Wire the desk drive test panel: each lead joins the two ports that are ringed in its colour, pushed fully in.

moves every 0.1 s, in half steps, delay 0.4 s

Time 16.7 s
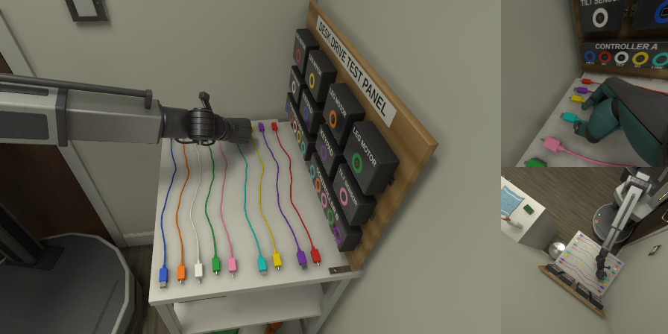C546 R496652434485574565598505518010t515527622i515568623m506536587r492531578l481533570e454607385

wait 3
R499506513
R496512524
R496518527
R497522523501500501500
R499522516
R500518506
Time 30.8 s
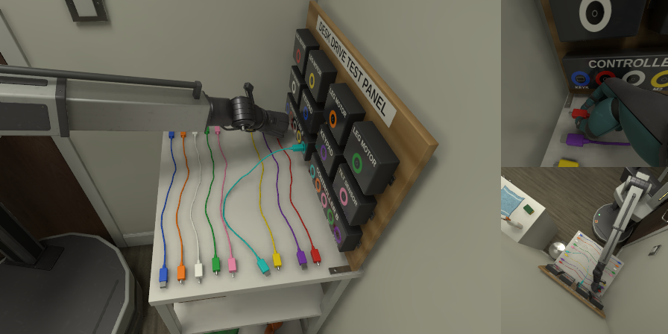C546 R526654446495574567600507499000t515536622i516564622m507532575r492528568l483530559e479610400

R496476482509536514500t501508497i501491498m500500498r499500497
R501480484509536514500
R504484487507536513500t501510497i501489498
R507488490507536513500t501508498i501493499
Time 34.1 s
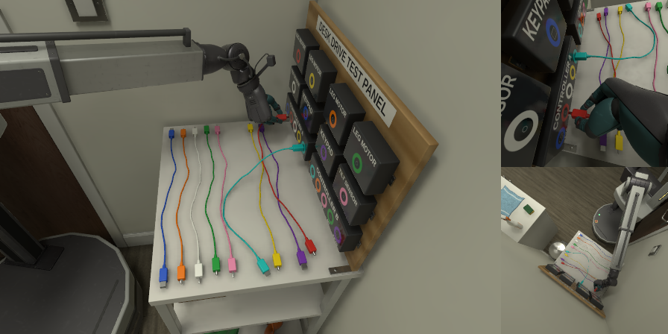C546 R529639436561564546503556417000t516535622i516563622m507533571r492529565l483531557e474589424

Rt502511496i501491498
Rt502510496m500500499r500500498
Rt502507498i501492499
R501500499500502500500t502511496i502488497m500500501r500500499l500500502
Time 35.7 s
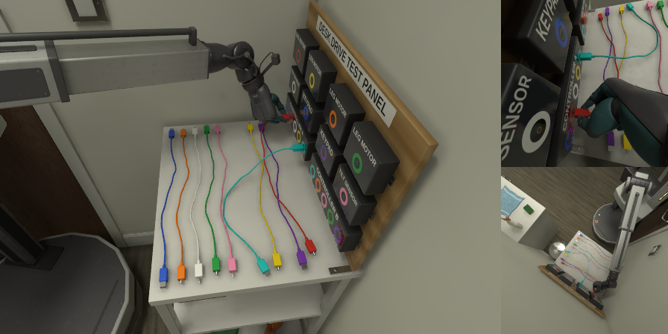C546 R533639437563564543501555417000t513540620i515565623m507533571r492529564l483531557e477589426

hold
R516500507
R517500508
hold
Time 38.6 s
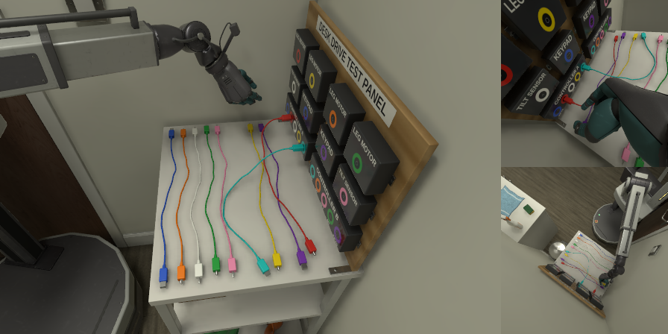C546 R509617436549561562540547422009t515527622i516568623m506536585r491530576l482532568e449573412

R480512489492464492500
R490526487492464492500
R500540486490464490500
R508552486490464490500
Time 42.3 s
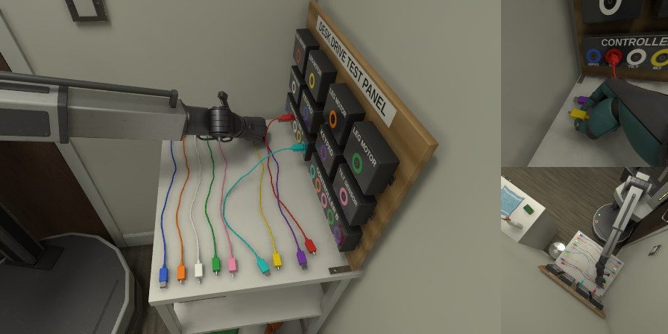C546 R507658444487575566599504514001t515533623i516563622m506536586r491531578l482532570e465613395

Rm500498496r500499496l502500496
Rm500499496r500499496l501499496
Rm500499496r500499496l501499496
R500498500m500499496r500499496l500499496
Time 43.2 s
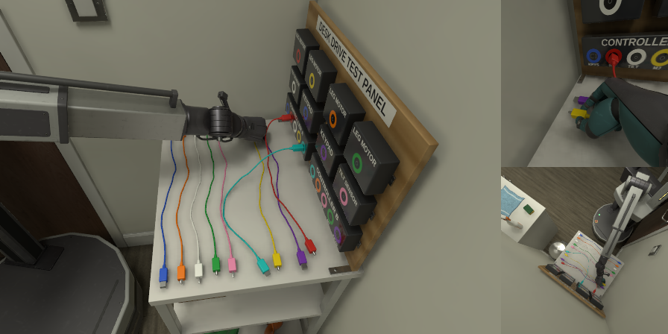C546 R507658444487574566599504514000t515537621i516563622m507533577r492529570l484530560e465613395

R484450482497532520500
R480442477500532520500m500501498r500500497
R477436472501534521500
R475428466504534521500
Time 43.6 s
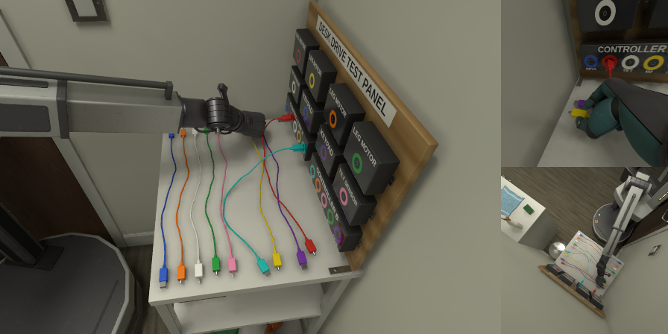C546 R507653443488575565599508509000t515537621i516563622m507532573r492528567l483531557e463607396

R472422460506534520500
R472420455507534518500
R472420452507536516500
R477428455510536513500
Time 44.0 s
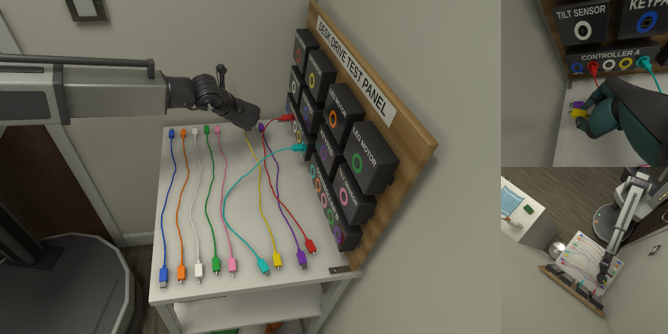C546 R503641438493574567596524483000t515537621i516563622m507532571r492528565l483531557e456593396

R483438460510536510500
R493456467508536508500
R503472475506538508500
R518490479504538507500
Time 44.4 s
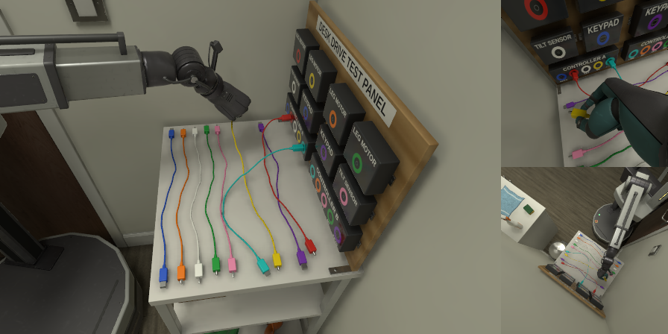C546 R497624430502571571585536461000t515537621i516563622m507533570r492528564l483531556e448577392

R531504480506538506500
R545522480507540504500
R555534479507540504500
R564546479504538504500
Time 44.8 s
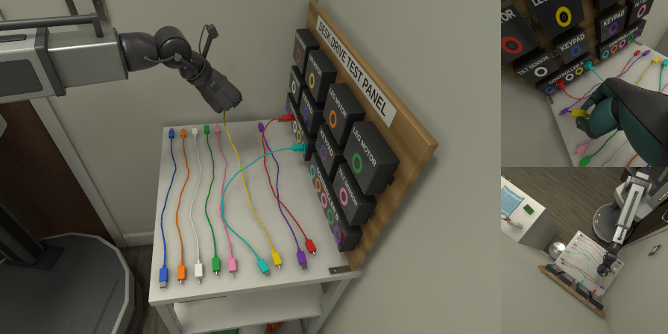C546 R495614423515567572571543445000t515537621i516563622m507533570r492528564l483531556e442568390

R572552479504538504500
R576560480506540503500
R575560482506538503500
R566558484506534503500
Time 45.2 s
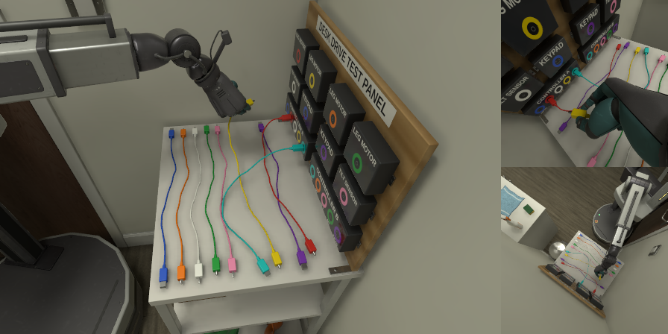C546 R504617419534565568549549428000t515537621i516563622m507533570r492528564l483531556e448571393

R558550487506530503500
R547540490503526503500
R535530493501518501500
R518516496500510500500
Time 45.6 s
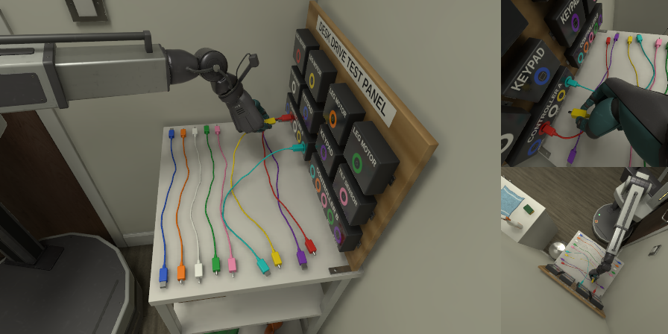C546 R520630415550564558526553419000t515537621i516563622m507533570r492528564l483531556e462581398

hold
hold
hold
hold
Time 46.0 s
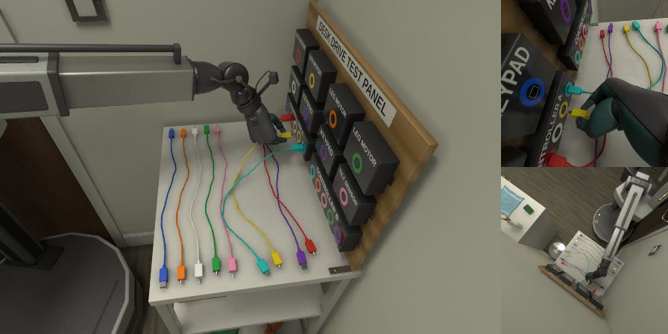C546 R530638413559563550511556418000t515537621i516563622m507533570r492528564l483531556e473589401

R510500501501500499500
R518498501
R516498501501500499500
hold
hold
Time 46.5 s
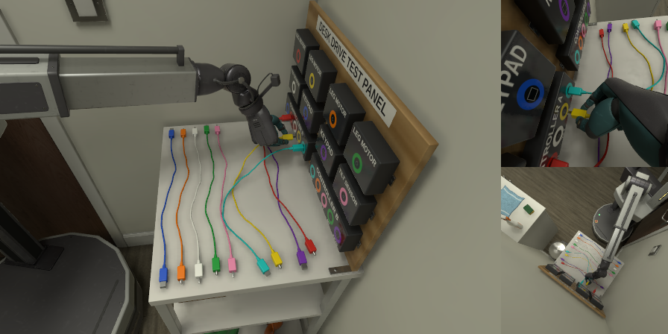C546 R532639412560563549509556417000t515537621i516563622m507533570r492528564l483531556e474589401

R504500499t503518493i503481495r500501499l501500501
R508500500500502500500t505529485i505469488m500500501l501500502
R511500500t507536478i508461482
R513498504i508460481l500500501
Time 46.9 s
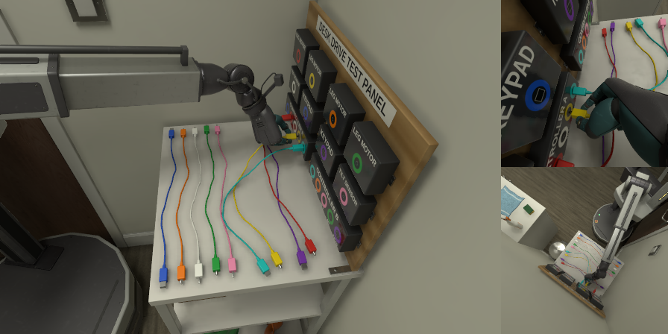C546 R534639413561562549509556418000t514537621i516564622m507533570r492528564l483531556e476589402

R514498506m500500499
R516500507t510533480
R518500507l501500500
R518498507
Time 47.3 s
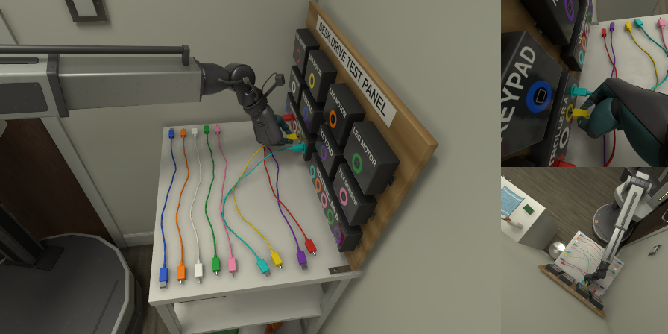C546 R535639413561563548508556418000t512539620i516564623m507533571r492529565l483531557e477589402

R516498507t508533479
hold
hold
R513502507
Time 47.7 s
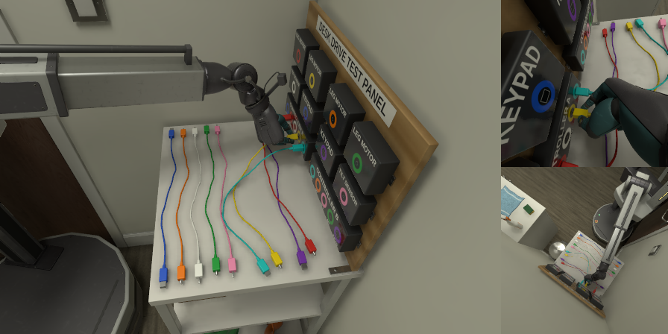C546 R536639413561563548508556417000t512540620i515565623m507533570r492529564l483531557e478589403

hold
R514500508
R514500508
R513500510
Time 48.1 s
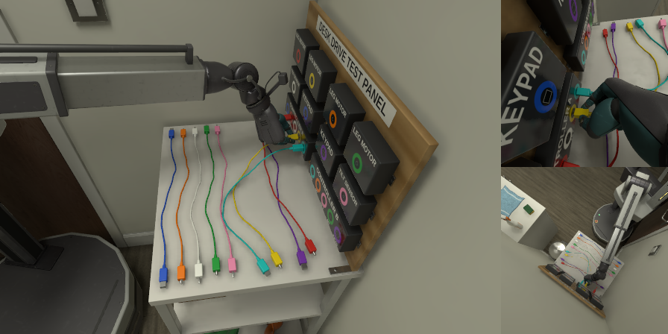C546 R536639413561563548507556417000t511542619i515566623m507533570r492529564l483531557e479589403

hold
hold
hold
R506502500t505517492i504477494
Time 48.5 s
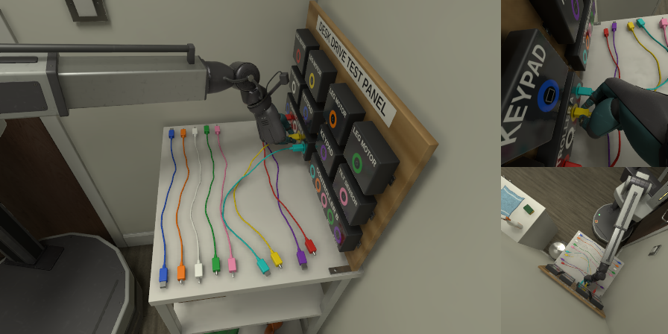C546 R537639414561563548507556417000t511542619i515566623m507533570r492529564l483531557e479589404

R501502493t500500501i500501500r500500499
R501502493t499500500r500500501
R500502494t499500499r499500500
R497500494i500501500r499500500
R494496492t500501499i500501500r500500499
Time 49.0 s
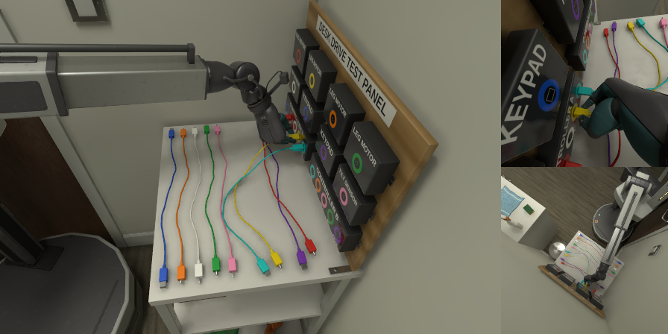C546 R537639414561563548507556417000t511542619i515567623m507533570r492529564l483531557e479589404

R484488487t500500499i500503500
R472480483499498501500
R459464487493490501500t501499498
R452450497486482503500t501496500i499500500m500500503r500500503l500500502
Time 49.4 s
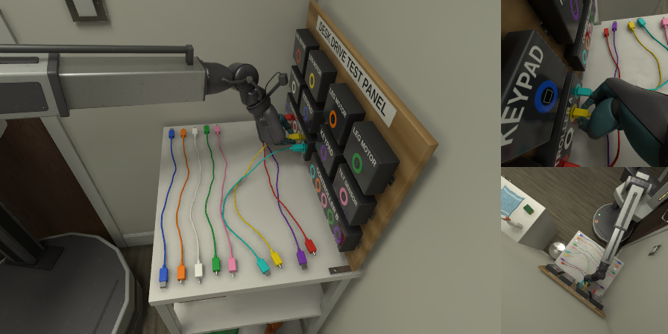C546 R537639413561562549508556418000t511538620i515568623m507533570r492529565l483531557e478589403

R443438503480476503500t502492502i500499500m500502506r499500503l500499506
R436434504477474506500t503492503i500498500m500502508r499501509l499501507
R435432503477472506500i500497500m500500509l500500507
R438436503475472506500t502496501m499502509r499501506l500501508
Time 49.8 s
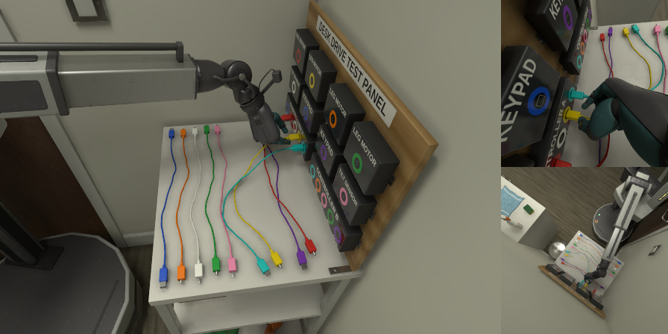C546 R531635411559564549511554417000t511538619i515571623m507533570r493529565l483531557e473585400

R442440504475472506500r500502505l500501506
R445444504475474506500m499503504r500501503l500501505
R451450501475474509500m500501503r500501502
R455456500473474510500l500501502
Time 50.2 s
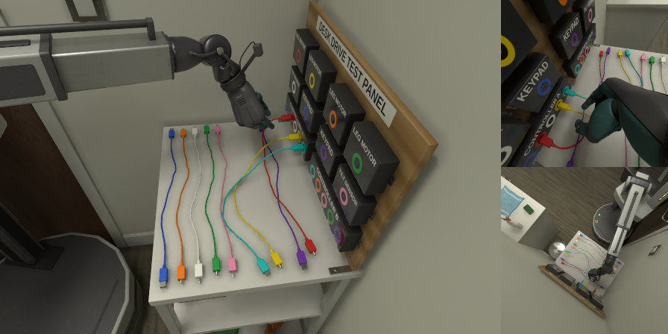C546 R519623412550572549523543413007t514530621i515570623m507534577r492529571l482531562e461573400

R460464497473476510500
R463474494473476510500m500500501
R469482489473476510500
R472490483473476510500
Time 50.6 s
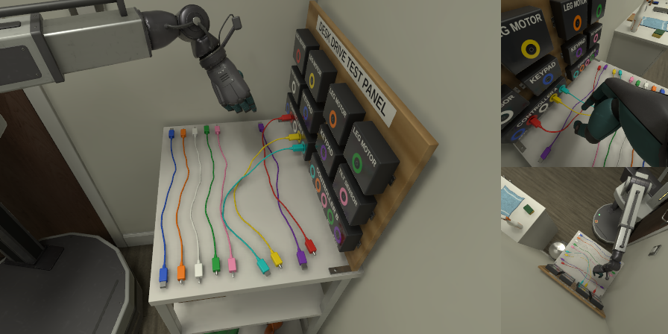C546 R505610412536584542541526413009t515528622i515568623m506536585r492531578l482532569e451562402

R476500473472476509500
R479510465473478510500
R484520456473478510500
R486528449473476510500
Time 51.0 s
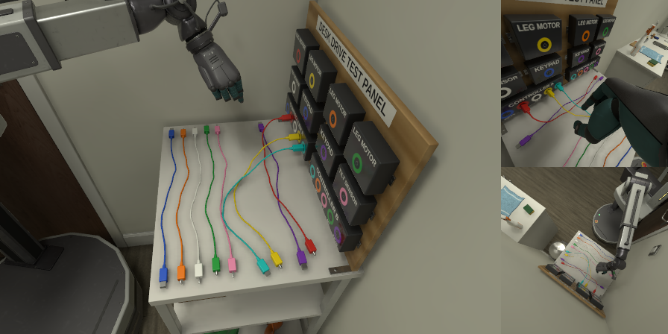C546 R497604411523593529555513417009t515527622i515568623m506536587r491532579l482532570e445556404

R489534443473476510500
R489536438473476510500
R490540436472476511500
R490542434472476511500
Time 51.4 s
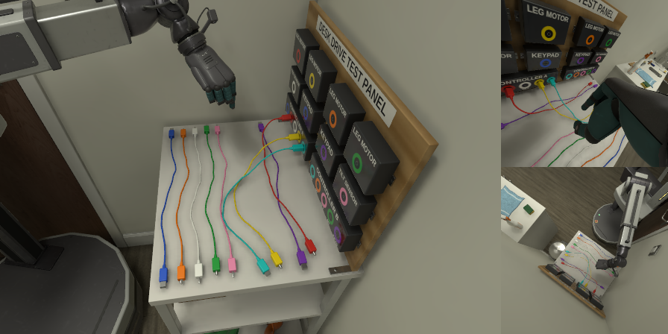C546 R491606404513598513568501427009t515527622i515568623m506536587r491532579l482532570e442558402

R490546434473478510500
R491544432473478510500
R491544432473476510500
R491544432473476510500
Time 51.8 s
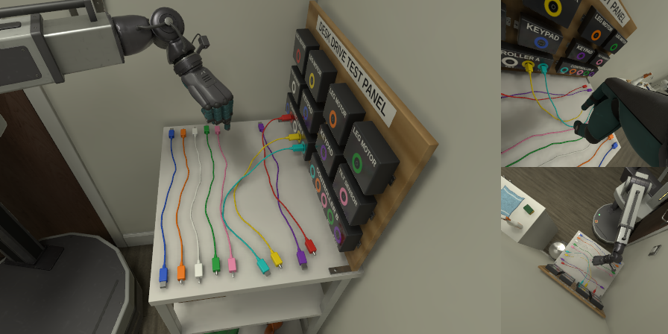C546 R489613392505600497579494439009t515527622i515568623m506536587r491532579l482532570e439565395

R489544432473476510500
R489544432472476511500
R490544431473476510500
R491546429473478510500
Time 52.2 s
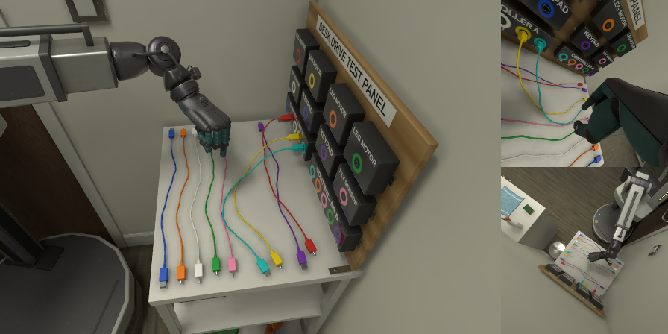C546 R486623376500597475590490458009t515527622i515568623m506536587r491532579l482532570e437574386

R490546431473478510500
R489546429472476509500
R489546429472476509500
R489548429473476510500
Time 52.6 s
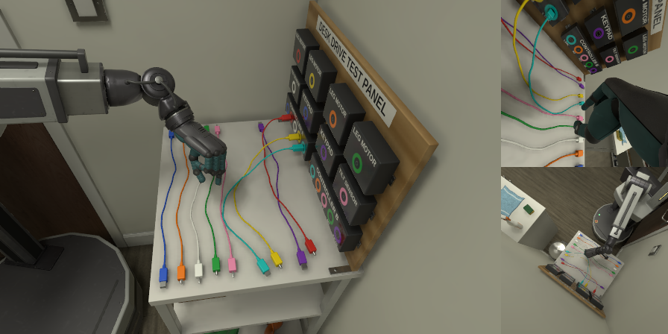C546 R484631363498591459596490474009t515527622i515568623m506536587r491532579l482532570e434583377

R490548434475476509500
R490544436476478507500
R490538445477480506500
R493530456482484504500
